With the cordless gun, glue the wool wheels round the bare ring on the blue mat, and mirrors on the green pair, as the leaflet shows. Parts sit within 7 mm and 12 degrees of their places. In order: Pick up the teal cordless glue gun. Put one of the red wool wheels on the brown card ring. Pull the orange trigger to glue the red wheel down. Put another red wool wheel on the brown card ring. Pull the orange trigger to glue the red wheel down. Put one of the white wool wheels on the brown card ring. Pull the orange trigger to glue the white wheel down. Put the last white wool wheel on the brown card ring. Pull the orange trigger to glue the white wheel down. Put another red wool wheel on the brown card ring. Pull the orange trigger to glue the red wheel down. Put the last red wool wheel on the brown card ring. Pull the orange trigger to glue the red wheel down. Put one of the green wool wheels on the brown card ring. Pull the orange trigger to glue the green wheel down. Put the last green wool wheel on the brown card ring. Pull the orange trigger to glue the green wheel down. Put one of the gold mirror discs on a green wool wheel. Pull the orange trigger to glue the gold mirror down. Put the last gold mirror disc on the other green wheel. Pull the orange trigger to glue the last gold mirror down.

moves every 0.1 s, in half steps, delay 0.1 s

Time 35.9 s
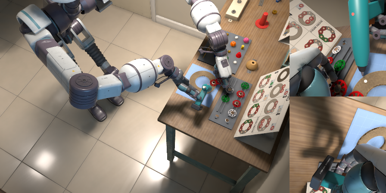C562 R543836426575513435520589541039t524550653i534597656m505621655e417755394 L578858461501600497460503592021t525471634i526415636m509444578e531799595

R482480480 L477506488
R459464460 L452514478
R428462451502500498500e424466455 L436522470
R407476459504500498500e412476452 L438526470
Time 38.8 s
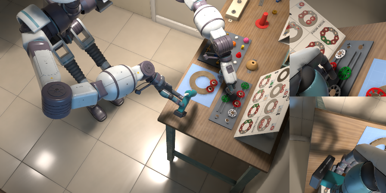C562 R520828414575513435521588543039t525550653i534597656m505621655e394748381 L586859452501600497459503591038t522482643i523402644m509446593e533801583

L518518498
L506506501
hold
hold
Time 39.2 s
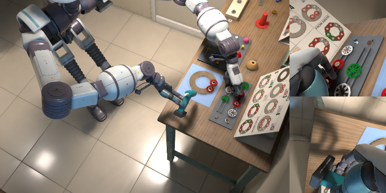C562 R520828414575513435521588543039t525550653i534597656m505621655e394748381 L592862452501600497458503591038t523482643i523402644m509446593e533803580

L500512500t500498497i500502497
L500526500t501495492i501505492
L500532500t501495492i501505492
L500526498t500498500i500501500
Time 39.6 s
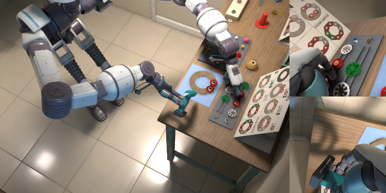C562 R520828414575513435521588543039t525550653i534597656m505621655e394748381 L592865452502600497458503591032t523478638i524406638m509446593e533805580

Lt500496500i500504500m500500497
L498504500t500500499i500499500m499500500
Lt501498499i501503497m500500499
Lt501496500i501504498m500500497
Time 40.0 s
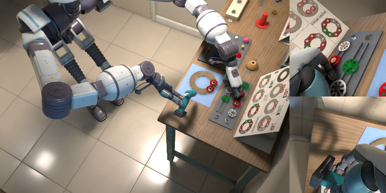C562 R520828414575513435521588543039t525550653i534597656m505621655e394748381 L592867451502600497458503591029t523476636i524408637m508446592e532805579

Lt501501497i500500498m500500501
Lt500498497i500501499
Lt500496498i500504500
Lt500491499
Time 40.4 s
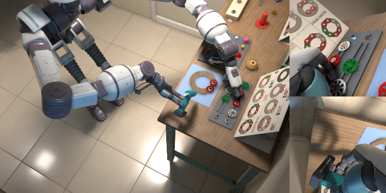C562 R520828414575513435521588543039t525550653i534597656m505621655e394748381 L592868451502600497458503591026t524474634i525410635m508446592e532805580

Lt500496500i500505500
Lt500500499i500502499
L500498500t501499498i501504498m500500498
L496480502m500500496
